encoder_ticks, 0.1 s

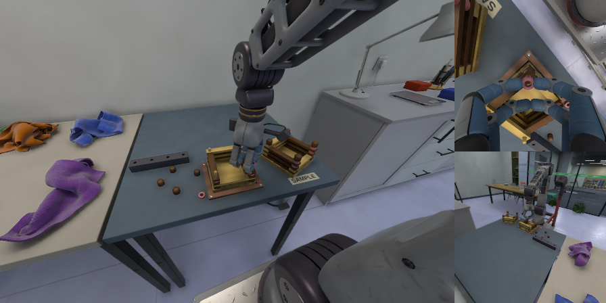R joints 0 -12 135 0 57 -135, 609 1 72, 0 1 -100, -70 72 1, 14, tips 19 -18 131, 18 12 131, -18 6 129, -18 -7 129. Torso joints 192. Base. Head -20 39. Camera 330 161 375, 73 -27 -63, -34 -94 0
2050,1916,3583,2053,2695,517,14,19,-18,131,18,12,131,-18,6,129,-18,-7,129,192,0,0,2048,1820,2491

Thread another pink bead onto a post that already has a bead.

2050,1922,3591,2053,2680,517,0,18,-13,128,18,4,127,-18,4,128,-18,-4,128,192,0,0,2048,1820,2491
